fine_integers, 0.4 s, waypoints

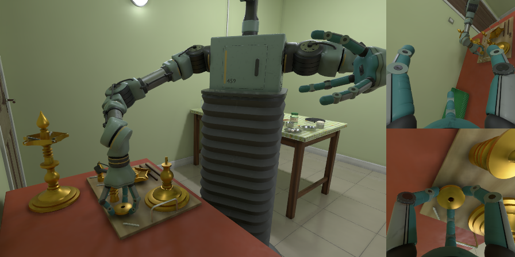R 502 -271 33, 0 0 -100, -88 48 0, 51, tips 0 -33 146, 30 17 146, -28 17 146. L 411 225 452, 25 -96 -10, -88 -18 -43, 142, tips 0 82 147, 71 -41 147, -71 -41 147. Base. Camera 974 185 459, -88 -40 -25, -41 91 1
50235,-27149,3322,-15966,27028,19,5059,0,-3282,14569,2961,1701,14598,-2832,1677,14581,41095,22456,45237,12631,-15391,16267,14210,0,8201,14656,7108,-4104,14653,-7109,-4104,14653,0,0,0

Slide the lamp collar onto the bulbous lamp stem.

45700,-24169,15333,-21945,22473,95,3612,0,-1931,14099,1060,516,13804,-1081,658,13869,41090,22458,45237,12625,-15411,16276,14210,0,8202,14656,7110,-4105,14652,-7110,-4105,14652,9,8,2
